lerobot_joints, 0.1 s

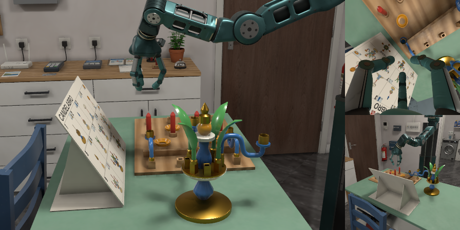R joints 31 59 50 -36 -87 -120, 568 -370 260, 3 -2 -100, 10 99 -2, 43, tips 0 -29 153, 26 15 152, -26 15 152. Torso joints 830. Base. Camera 1169 686 571, -52 -79 -32, -83 56 -1
{"j1.pos": 31.1, "j2.pos": 58.9, "j3.pos": 49.9, "j4.pos": -35.9, "j5.pos": -87.4, "j6.pos": -120.1, "grip.pos": 29, "thumb_x.pos": 0.0, "thumb_y.pos": -29.4, "thumb_z.pos": 152.5, "index_x.pos": 25.7, "index_y.pos": 14.8, "index_z.pos": 152.0, "middle_x.pos": -25.8, "middle_y.pos": 14.9, "middle_z.pos": 152.2, "t1.pos": 830.0, "forward.pos": 0.0, "left.pos": 0.0, "turn_left.pos": 0.0}

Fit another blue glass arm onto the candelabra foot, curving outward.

{"j1.pos": 31.1, "j2.pos": 58.7, "j3.pos": 51.0, "j4.pos": -35.9, "j5.pos": -88.1, "j6.pos": -120.6, "grip.pos": 29, "thumb_x.pos": 0.0, "thumb_y.pos": -29.1, "thumb_z.pos": 152.5, "index_x.pos": 26.4, "index_y.pos": 15.1, "index_z.pos": 152.0, "middle_x.pos": -25.8, "middle_y.pos": 14.6, "middle_z.pos": 152.2, "t1.pos": 805.0, "forward.pos": 0.1, "left.pos": 0.0, "turn_left.pos": 0.0}
